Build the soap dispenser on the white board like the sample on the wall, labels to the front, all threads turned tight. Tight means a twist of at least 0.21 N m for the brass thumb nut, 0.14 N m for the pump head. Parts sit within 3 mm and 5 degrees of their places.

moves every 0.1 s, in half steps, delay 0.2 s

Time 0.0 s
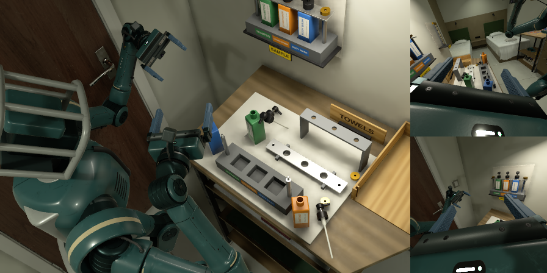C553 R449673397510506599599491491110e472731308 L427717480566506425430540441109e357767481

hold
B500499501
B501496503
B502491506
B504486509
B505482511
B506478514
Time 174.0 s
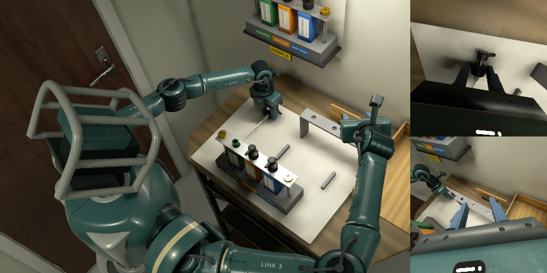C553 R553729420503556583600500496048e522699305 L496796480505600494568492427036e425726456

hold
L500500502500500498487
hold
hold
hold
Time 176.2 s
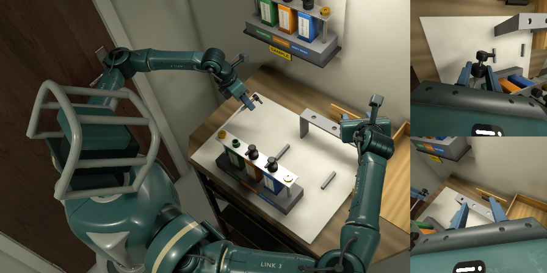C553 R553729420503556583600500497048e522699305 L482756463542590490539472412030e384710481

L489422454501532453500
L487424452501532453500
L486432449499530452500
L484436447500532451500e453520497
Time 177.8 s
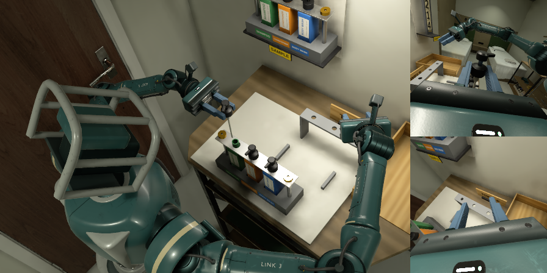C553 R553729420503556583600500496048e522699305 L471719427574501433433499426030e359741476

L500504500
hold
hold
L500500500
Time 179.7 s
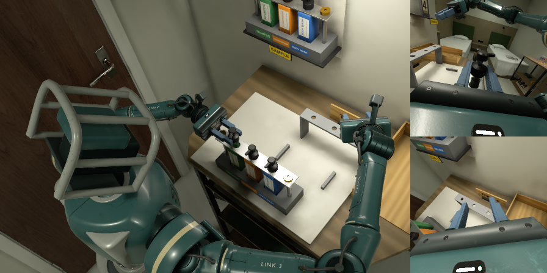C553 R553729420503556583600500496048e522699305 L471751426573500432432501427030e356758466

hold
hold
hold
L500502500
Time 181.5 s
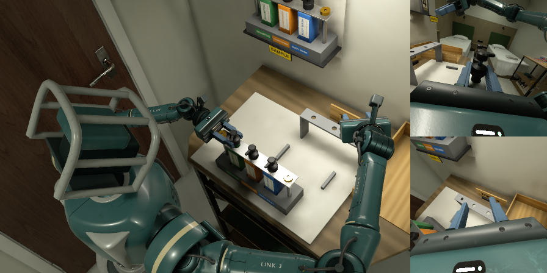C553 R553729420503556583600500496048e522699305 L471754427573500432432500427030e356760464

L497504497
hold
L501504496
hold
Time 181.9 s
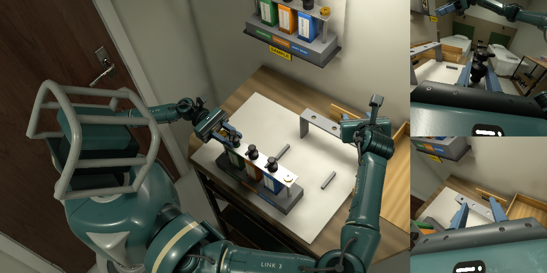C553 R553729420503556583600500496048e522699305 L471754427573500432432501427030e355760464

L503502497
L504504499
L503504503
L501500504
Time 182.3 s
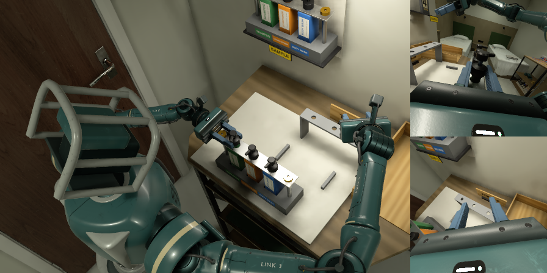C553 R553729420503556583600500496048e522699305 L471754426574500432432501426030e355760464

L498498501
L496500499
L498504500
L500504500
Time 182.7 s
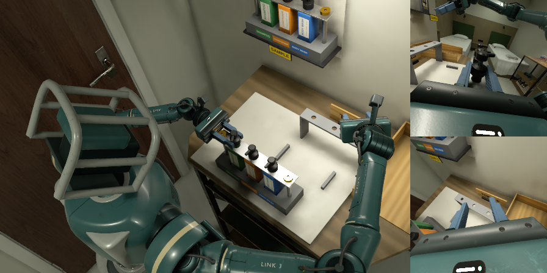C553 R553729420503556583600500496048e522699305 L471755427573500432432500427030e356760464

hold
hold
L500504500
L500508500
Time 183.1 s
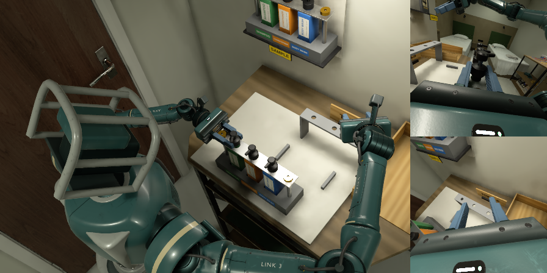C553 R553729420503556583600500496048e522699305 L471755427573500432432500427030e355760464

hold
L500504500500500500511
hold
hold
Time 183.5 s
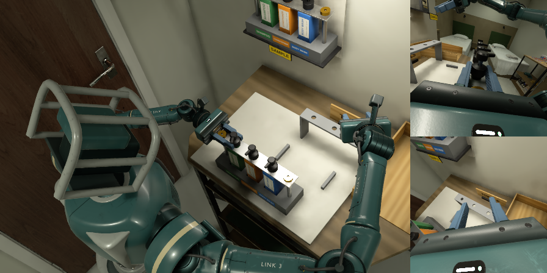C553 R553729420503556583600500496048e522699305 L471756427573500432432500427032e355761464

hold
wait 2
L492500506
L484498517500498502500
L474490529501490515500
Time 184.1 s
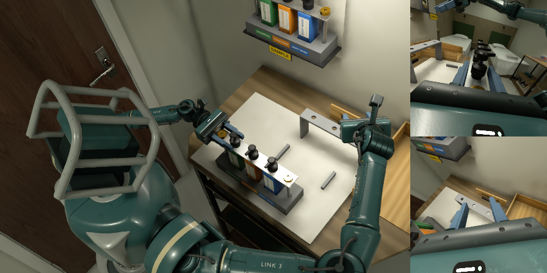C553 R553729420503556583600500496048e522699305 L471756427573500432432500427041e355761463

L471482536500482527508
L480480530500478535500
L491482518499476537500
L499480514499474537500
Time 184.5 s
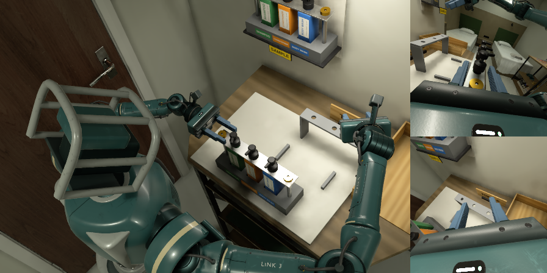C553 R553729420503556583600500496048e522699305 L466754433579511439440492421048e348753467

L499480512499476537500
L501484506500476535500
L503488503498478533500e521442522
L506488501498478533500
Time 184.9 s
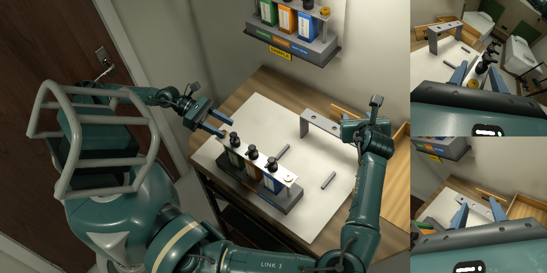C553 R553729420503556583600500496048e522699305 L465749436583533454459478411049e346734476

L508488502500478535500
L511488498500470543500
L514488493500460558500
L517492490502452568500
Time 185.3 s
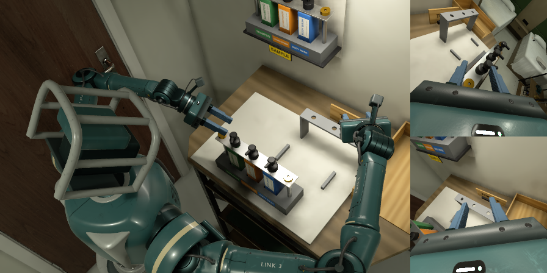C553 R553729420503556583600500496048e522699305 L467747436578553467481470406049e352724480

L516498485500448574500
L509508480500448574500
L503516478502448575500
L499526479502454568500
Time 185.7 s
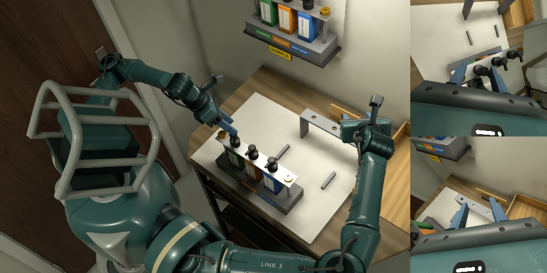C553 R553729420503556583600500496048e522699305 L470745433550586490529472409049e378715482

L498532481501462556500
L497536487501474539500
L496534493499486522500
L497528497500494510500
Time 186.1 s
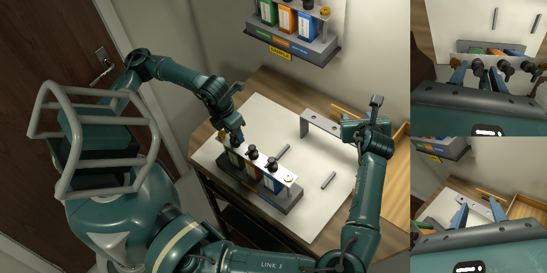C553 R553729420503556583600500496048e522699305 L470751428508600500564495424049e405707474

L500516500
L502508500500500500500
L500504498
hold
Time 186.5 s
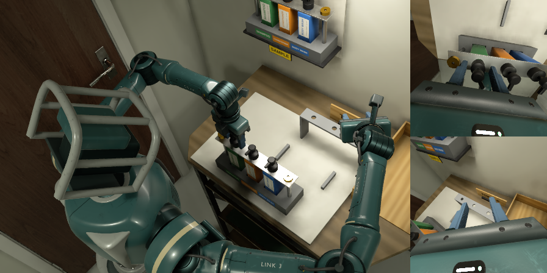C553 R553729420503556583600500496048e522699305 L470756428500600500568500427049e409709471

hold
hold
L500502500500504500486
L498504500500506500475
hold
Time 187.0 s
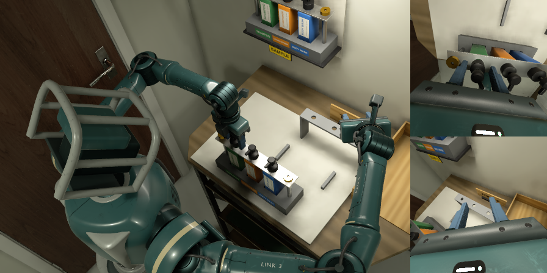C553 R553729420503556583600500496048e522699305 L470756427500600500568500426049e409710471

hold
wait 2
L500494500502500500491
L500490500502498500500
L500488500500492500500
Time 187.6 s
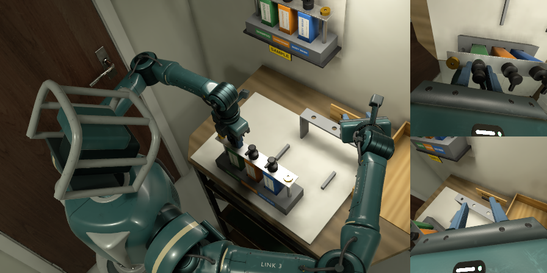C553 R553729420503556583600500496048e522699305 L469757427500600500566500425031e409710472

L500488500500486500500
L500490500500482500500
L500500498500488500500
L500504500500520500500
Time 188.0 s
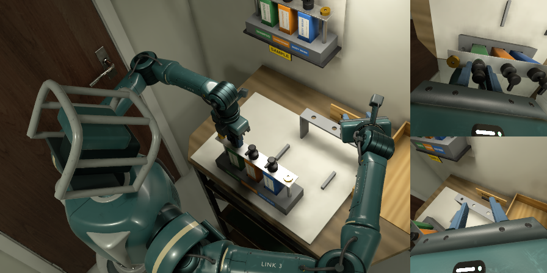C553 R553729420503556583600500496048e522699305 L470755427500600500570500429030e409709471

L500502500500552500500
L500500500500566500500
L500500500500560500500
L500502500500540500500
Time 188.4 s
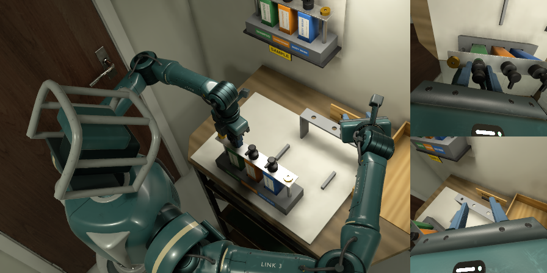C553 R553729420503556583600500496048e522699305 L470755427500600500560500420030e409709471

L500500500500520500500
hold
L500500500500502500500
hold
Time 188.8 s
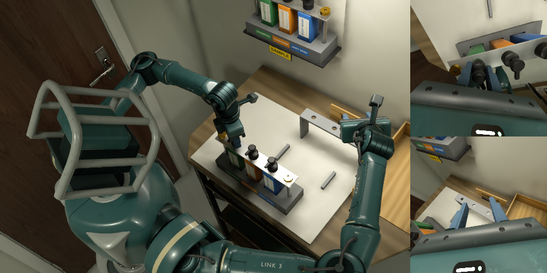C553 R553729420503556583600500496048e522699305 L470755427500600500532500405030e409710471

hold
L500504502502502500500
L500506502502504500500
L500506502
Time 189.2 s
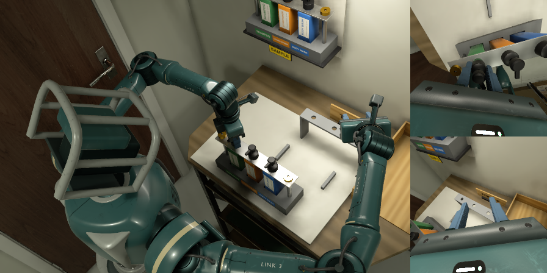C553 R553729420503556583600500496048e522699305 L470755427500600500531500405030e409710471

L500506500
hold
hold
L500502500500532500500
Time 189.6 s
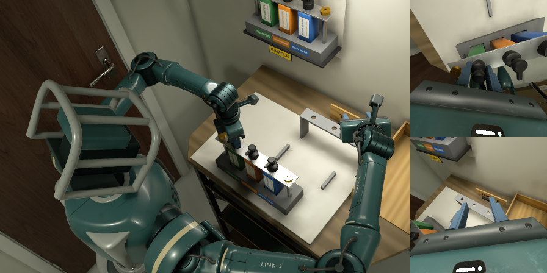C553 R553729420503556583600500496048e522699305 L469757427500600501530501404030e409710471

L500502500500566500500
L500502500500592500500
L500500500500604502500
L500500500500612502500
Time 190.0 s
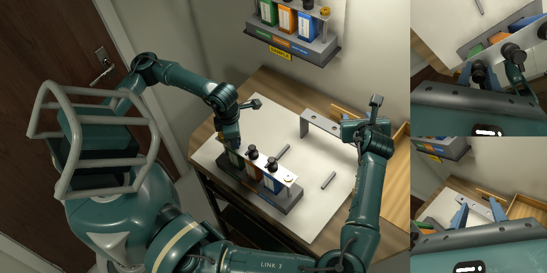C553 R553729420503556583600500496048e522699305 L469757427500600501499501400030e409710471

L500500500500614500500
L500500500500614500500
L500500500500612500500
L500500500502612500500
